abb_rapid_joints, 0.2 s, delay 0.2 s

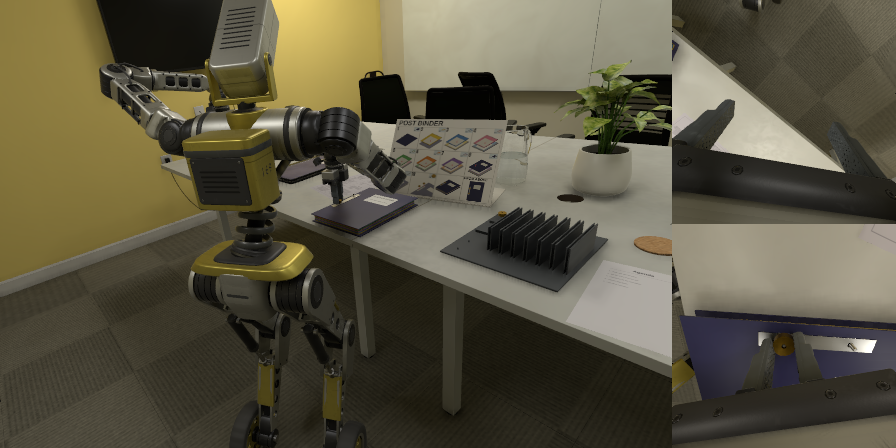R joints 49 15 -56 90 48 -106 157, 445 -57 49, 1 0 -100, 98 -18 1, 24. L joints -22 124 29 116 119 -79 38, 364 301 274, 0 0 -100, 0 100 0, 110. Torso joints 368. Base. Camera -817 -524 548, 85 33 -40, 31 -94 -10
T_ROB_R: MoveAbsJ [49.0,15.0,-55.9,90.2,48.4,-106.1,156.8], vmax, fine, tool0;
T_ROB_R: g_MoveTo 23.6;
T_ROB_L: MoveAbsJ [-21.7,123.6,28.9,116.4,119.5,-79.4,38.4], vmax, fine, tool0;
T_ROB_L: g_MoveTo 110.0;
Set_torso [368.5];
Set_base [0.0,0.0,0.0];

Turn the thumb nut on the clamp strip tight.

T_ROB_R: MoveAbsJ [49.0,14.8,-56.1,89.8,48.5,-106.4,156.7], vmax, fine, tool0;
T_ROB_R: g_MoveTo 37.5;
